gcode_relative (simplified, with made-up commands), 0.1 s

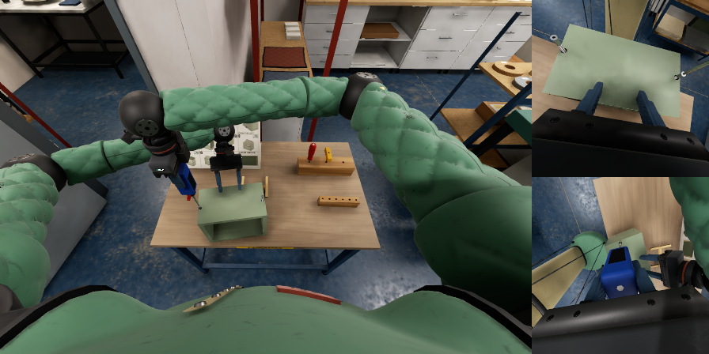R 461 235 396, 0 0 -100, 100 2 0, 42. L 538 135 215, -65 -9 -76, -14 99 0, 60. Base. Head 0 54. Camera 134 4 859, 58 0 -82, 0 -100 0

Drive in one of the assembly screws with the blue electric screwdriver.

T1 G91 G1 X0.0 Y0.0 Z-0.6 A0.0 B0.0 C0.0 S1.5
